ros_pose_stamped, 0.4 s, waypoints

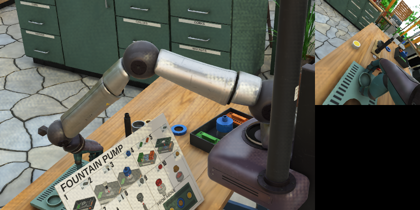R 586 228 40, 1 0 -100, 22 -98 0, 43, tips 16 18 124, 23 76 125, 7 75 125, -10 40 61, -21 40 55. Base. Camera -495 982 1017, 61 -61 -50, -73 -68 -4
pose: {position: {x: 0.5862, y: 0.2285, z: 0.0402}, orientation: {x: 0.994, y: 0.110, z: 0.002, w: 0.001}}
gripper: {position: 0.0426}
thumb: {thumb_x: 0.0156, thumb_y: 0.0175, thumb_z: 0.1245}
index: {index_x: 0.0231, index_y: 0.0756, index_z: 0.1252}
middle: {middle_x: 0.0066, middle_y: 0.0747, middle_z: 0.1252}
ring: {ring_x: -0.0098, ring_y: 0.0402, ring_z: 0.0609}
little: {little_x: -0.0210, little_y: 0.0399, little_z: 0.0551}
base: {forward: 0.0000, left: 0.0000, turn_left: 0.000}

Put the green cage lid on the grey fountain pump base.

pose: {position: {x: 0.5865, y: 0.2285, z: 0.0651}, orientation: {x: 0.994, y: 0.110, z: 0.002, w: 0.001}}
gripper: {position: 0.0268}
thumb: {thumb_x: 0.0156, thumb_y: 0.0363, thumb_z: 0.1204}
index: {index_x: 0.0235, index_y: 0.0690, index_z: 0.1241}
middle: {middle_x: 0.0055, middle_y: 0.0621, middle_z: 0.1223}
ring: {ring_x: -0.0099, ring_y: 0.0402, ring_z: 0.0587}
little: {little_x: -0.0212, little_y: 0.0407, little_z: 0.0525}
